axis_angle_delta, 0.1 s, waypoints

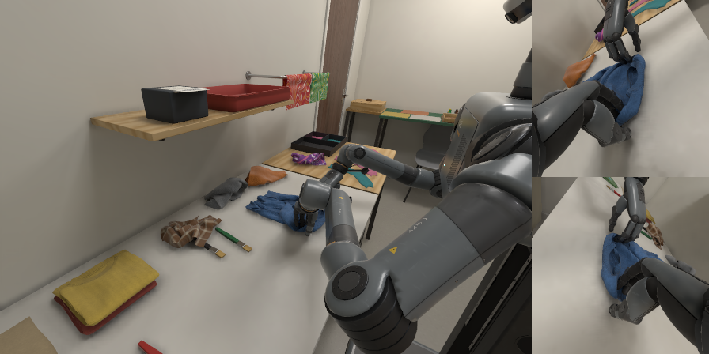R 448 -175 801, 0 -1 -100, 47 88 -1, 29, tips 17 24 123, 26 70 125, 6 70 124, -15 70 120. L 454 26 803, -1 0 -100, -55 84 1, 30, tips 17 -24 124, 26 -70 125, 6 -70 124, -15 -70 121. Base. Camera 232 672 1317, 47 -77 -43, -85 -53 2

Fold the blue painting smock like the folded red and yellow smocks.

right position: 0.0 0.0 -0.2; rotation: 0.52 -0.21 -0.83 0.5; gripper: 3.0; thumb: 0.0 0.0 0.0; index: 0.0 0.0 0.0; middle: 0.0 0.0 0.0; ring: 0.0 0.1 0.0
left position: 0.0 0.0 -0.3; rotation: -0.67 -0.71 0.21 0.5; thumb: 0.0 0.0 0.1; index: 0.0 0.0 0.0; middle: 0.0 0.0 0.0; ring: 0.0 -0.1 0.0
